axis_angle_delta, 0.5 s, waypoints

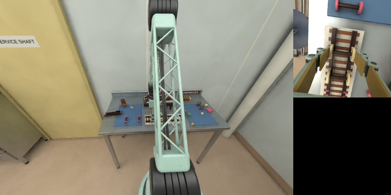R 401 -480 963, 0 0 -100, 62 -78 0, 74. Base. Camera 31 138 1691, 48 -67 -57, -81 -58 0

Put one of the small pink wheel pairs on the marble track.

position: 0.0 0.0 0.1; rotation: -0.20 0.26 -0.94 0.3; gripper: 9.2
base: 0.0 0.0 0.0
